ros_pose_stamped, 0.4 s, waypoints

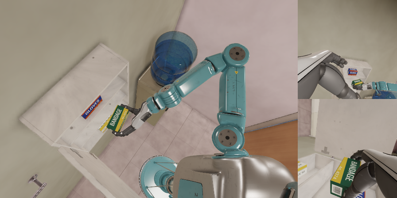R 386 -347 1493, 78 -26 -57, 32 95 0, 96, tips -5 6 124, 21 121 114, 3 117 119. L 328 69 1868, -37 -79 -50, -88 46 -8, 96, tips 15 12 123, 21 -106 124, 4 -106 125. Camera 354 -173 2172, -11 -35 -93, -99 1 11
right_pose: {position: {x: 0.3864, y: -0.3473, z: 1.4933}, orientation: {x: 0.143, y: 0.875, z: -0.073, w: 0.456}}
right_gripper: {position: 0.0960}
right_thumb: {thumb_x: -0.0046, thumb_y: 0.0061, thumb_z: 0.1239}
right_index: {index_x: 0.0210, index_y: 0.1206, index_z: 0.1144}
right_middle: {middle_x: 0.0029, middle_y: 0.1167, middle_z: 0.1192}
left_pose: {position: {x: 0.3279, y: 0.0690, z: 1.8680}, orientation: {x: 0.431, y: -0.750, z: 0.289, w: 0.410}}
left_gripper: {position: 0.0960}
left_thumb: {thumb_x: 0.0151, thumb_y: 0.0119, thumb_z: 0.1231}
left_index: {index_x: 0.0212, index_y: -0.1056, index_z: 0.1243}
left_middle: {middle_x: 0.0041, middle_y: -0.1061, middle_z: 0.1253}

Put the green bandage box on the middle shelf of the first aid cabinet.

right_pose: {position: {x: 0.4062, y: -0.3434, z: 1.4146}, orientation: {x: 0.167, y: 0.871, z: -0.084, w: 0.454}}
right_gripper: {position: 0.0826}
right_thumb: {thumb_x: -0.0042, thumb_y: 0.0171, thumb_z: 0.1251}
right_index: {index_x: 0.0209, index_y: 0.1204, index_z: 0.1144}
right_middle: {middle_x: 0.0029, middle_y: 0.1025, middle_z: 0.1214}
left_pose: {position: {x: 0.3278, y: 0.0689, z: 1.8680}, orientation: {x: 0.431, y: -0.750, z: 0.288, w: 0.410}}
